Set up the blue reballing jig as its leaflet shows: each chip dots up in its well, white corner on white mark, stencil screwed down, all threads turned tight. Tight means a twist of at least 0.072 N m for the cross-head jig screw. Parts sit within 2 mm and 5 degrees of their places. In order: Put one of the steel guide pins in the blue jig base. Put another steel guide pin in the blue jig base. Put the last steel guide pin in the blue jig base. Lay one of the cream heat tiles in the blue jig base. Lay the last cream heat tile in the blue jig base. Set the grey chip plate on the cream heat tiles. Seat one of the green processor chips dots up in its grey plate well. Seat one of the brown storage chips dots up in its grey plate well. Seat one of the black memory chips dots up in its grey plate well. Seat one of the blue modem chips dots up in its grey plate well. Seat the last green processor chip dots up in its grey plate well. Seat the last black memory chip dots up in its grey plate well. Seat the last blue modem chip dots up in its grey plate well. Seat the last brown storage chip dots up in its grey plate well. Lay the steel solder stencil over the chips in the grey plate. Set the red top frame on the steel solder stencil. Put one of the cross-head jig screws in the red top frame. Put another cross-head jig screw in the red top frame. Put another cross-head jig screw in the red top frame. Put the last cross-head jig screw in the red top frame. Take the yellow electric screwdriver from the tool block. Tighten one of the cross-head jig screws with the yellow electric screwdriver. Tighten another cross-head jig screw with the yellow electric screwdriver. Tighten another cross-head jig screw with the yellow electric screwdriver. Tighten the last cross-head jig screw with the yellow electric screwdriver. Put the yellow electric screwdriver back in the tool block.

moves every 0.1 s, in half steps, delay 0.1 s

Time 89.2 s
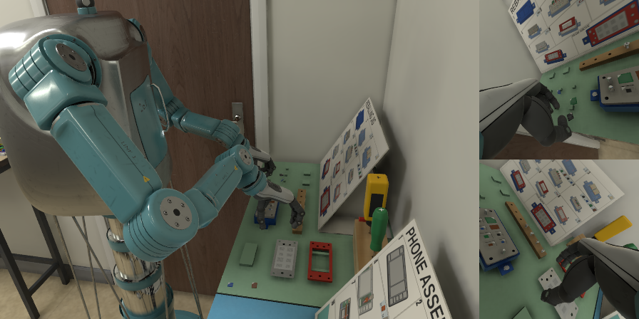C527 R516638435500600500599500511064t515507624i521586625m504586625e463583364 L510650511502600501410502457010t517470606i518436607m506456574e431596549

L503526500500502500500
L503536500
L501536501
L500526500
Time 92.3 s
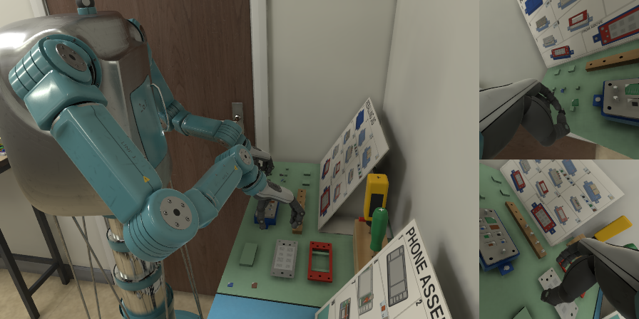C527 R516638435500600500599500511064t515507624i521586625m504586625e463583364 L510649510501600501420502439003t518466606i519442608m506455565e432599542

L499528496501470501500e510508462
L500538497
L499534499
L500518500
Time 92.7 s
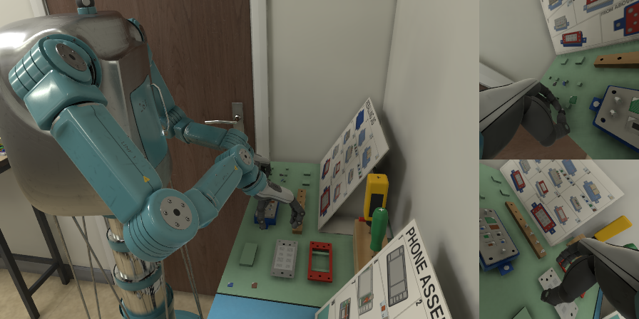C527 R517638435500600500599500511064t515507624i521586625m504586625e463583364 L509654509501600501437501423003t518466606i519442608m506455565e435601534

hold
L500500500
hold
hold
L500502500500498500500
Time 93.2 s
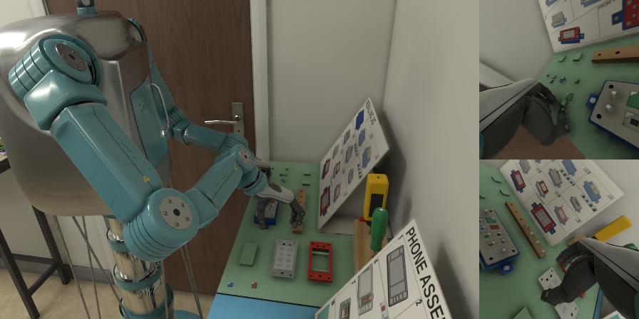C527 R516638435500600500599500511064t515507624i521586625m504586625e463583364 L509657509501600501437502423003t518466606i519442608m506455565e434601533

hold
L501504501
L501504501
hold
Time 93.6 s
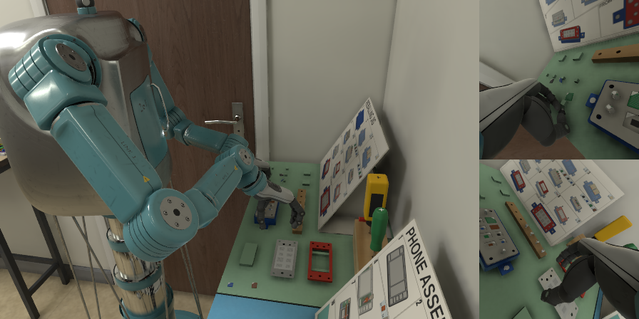C527 R516638435500600500599500511064t515507624i521586625m504586625e463583364 L509657509501600501437502422003t518466606i519442608m506455565e434601533

hold
Lt500499499i500502499
Lt500500499i500501500
Lt500501500i500499500
Lt500502500i500498500
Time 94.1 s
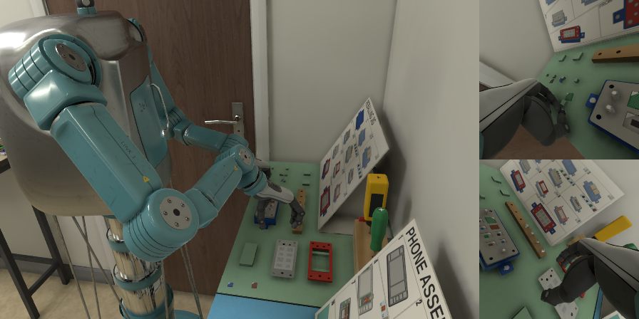C527 R516638435500600500599500511064t515507624i521586625m504586625e463583364 L509657509501600501437502422003t518467606i519442608m506455565e434601533

Lt500503501i500497500
Lt500503500i500496500
Li500496500
Lt500502500
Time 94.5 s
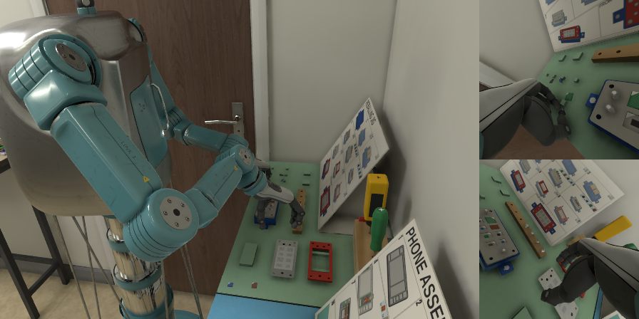C527 R516638435500600500599500511064t515507624i521586625m504586625e463583364 L509658509501600501437502422007t518469606i519439608m506455565e434601533

L500494500
L500480500i499500501
L500468500t500499500i499499500m500501503
L500464500i499500500m500501505
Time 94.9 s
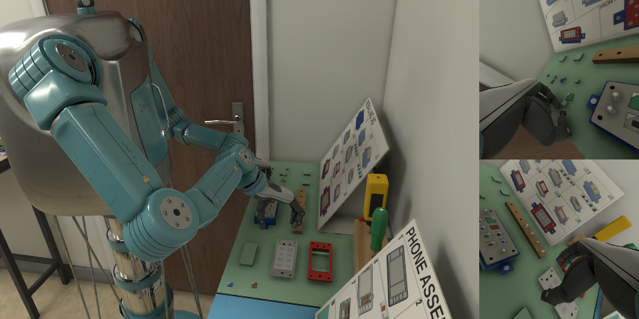C527 R516638435500600500599500511064t515507624i521586625m504586625e463583364 L509656509501600501437502422010t518471606i519437608m506455565e434601533

L500472500m500501507
L500486500m500500506
Lm500500502
Lm500500502
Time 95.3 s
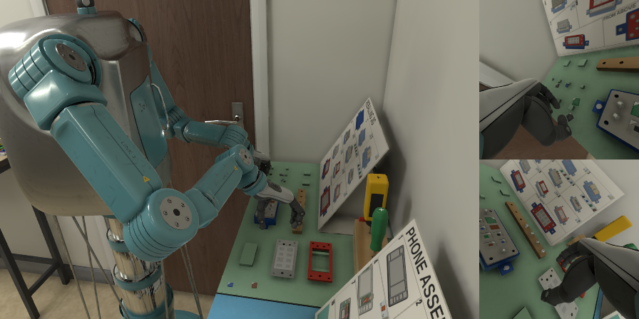C527 R516638435500600500599500511064t515507624i521586625m504586625e463583364 L509650509501600501437501422008t518470606i518437608m506457572e434601534

hold
hold
Le490506487
Lm500500501e480512472
Le473514462
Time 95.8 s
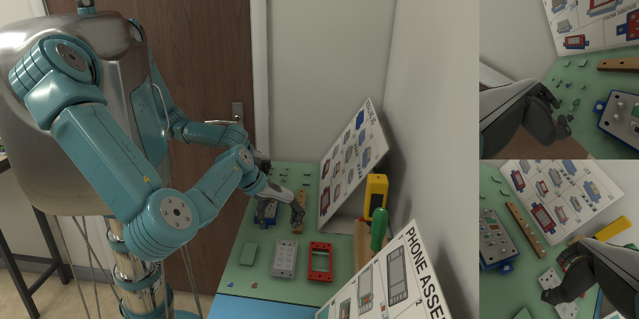C527 R516639435500600500599500511064t515507624i521586625m504586625e463583364 L509650509501600501437501422008t518470606i518437608m506457574e434601533

hold
Le489504486
hold
hold
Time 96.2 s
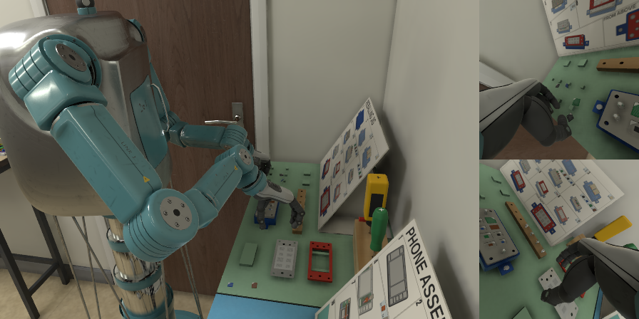C527 R516638435500600500599500511064t515507624i521586625m504586625e463583364 L509650509501600501437501422008t518470606i518437608m506457574e430603528

hold
R501488499 L500488500t500501500i500499500
R503476494500502500500 L500476500500506500500
R506478475500512500500 L501480499500520500500
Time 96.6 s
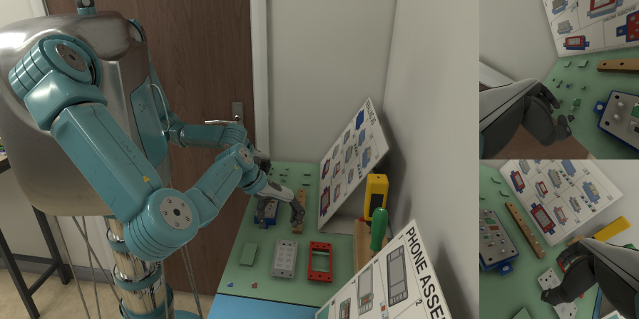C527 R517637435500600500599500511064t515507624i521586625m504586625e463583364 L509648509501600501437502422009t518470606i518436608m506457574e430603527

R511490455500520500500 L499492499500538500500
R512498450500522500500 L499498499500556500500
R511500458500520500500 L500500497500568500500
R507500476500512500500 L501500499499574499500e492470588
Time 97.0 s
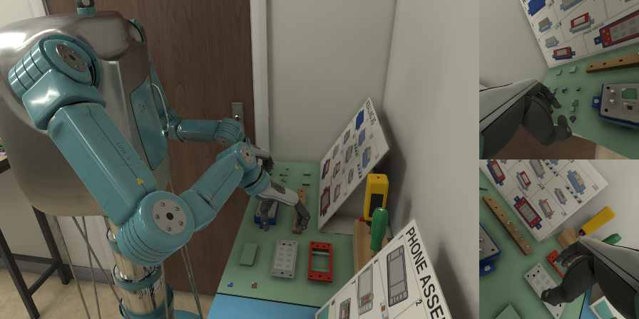C527 R519635426500600500600500498064t515507624i521586625m504586625e462582361 L509647509501600501416502446009t518470606i518436608m506457574e428602535

R503500491 L501500499499574499500
L501500499500574500500
L500500497499576501500
L501500499497576500500
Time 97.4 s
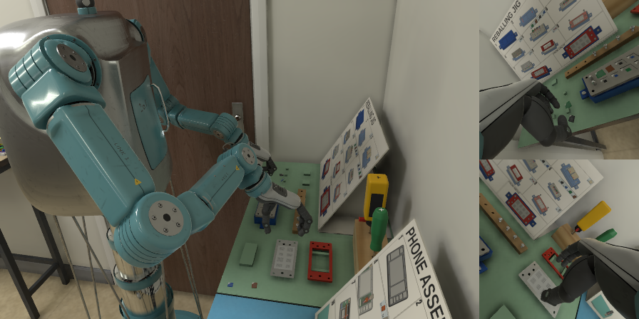C527 R519635424500600500600500495064t515507624i521586625m504586625e461582360 L509647508502600501400502498009t518470606i518436608m506457574e427595552

R500500500 L501500499497574500500
L501500499499566501500
L501502499499554501500
L503512500497534500500
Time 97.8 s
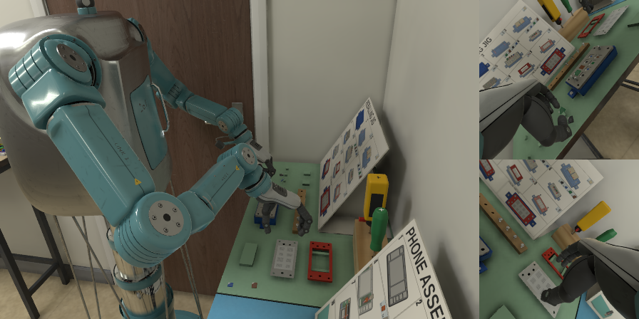C527 R519635424500600500600500495064t515507624i521586625m504586625e461582360 L509647508502600500411501546009t518470606i518436608m506457574e433584566

L501520501499516499500
L501516501
L500506500
hold
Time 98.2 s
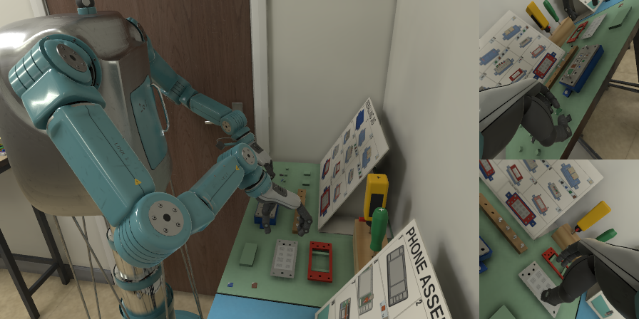C527 R519635424500600500600500495064t515507624i521586625m504586625e461582360 L510650508502600499417502556009t518470606i518436608m506457574e436581568

hold
hold
L500518500
L501534499500496500500
L500540500
